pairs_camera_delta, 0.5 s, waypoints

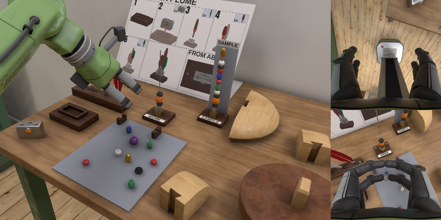R -82 -34 610, 47 46 75, 61 44 -66, 0, tips 18 -8 130, 18 5 130, -18 13 131, -18 -13 131. L -444 9 484, -3 85 53, 96 18 -23, 126, tips 18 74 147, 18 -74 147, -18 -74 147, -18 74 147. Base. Camera 405, 3 -85 -53

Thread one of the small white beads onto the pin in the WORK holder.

R: position x=+52 y=-104 z=-7 rotation rx=-0.3 ry=-2.0 rz=-1.4 grip=+1 thumb thumb_x=+0 thumb_y=+2 thumb_z=-1 index index_x=+0 index_y=-3 index_z=-2 middle middle_x=+0 middle_y=-4 middle_z=-2 ring ring_x=+0 ring_y=+4 ring_z=-2 | L: position x=+0 y=+0 z=+1 rotation rx=-0.1 ry=+0.0 rz=+0.0 | base forward=+0 left=+0 turn_left=+0.0
